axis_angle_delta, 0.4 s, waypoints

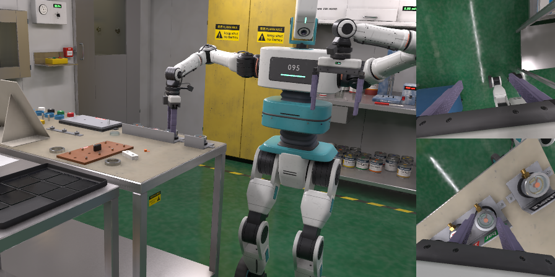R 194 -536 46, 1 0 -100, 71 70 0, 59. L 382 219 272, 0 0 -100, 0 -100 0, 128. Base. Camera 1797 489 512, -86 -45 -25, -47 88 5

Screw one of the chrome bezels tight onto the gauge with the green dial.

right position: 0.0 0.0 -0.2; rotation: 0.00 0.00 -1.00 9.5; gripper: 4.9
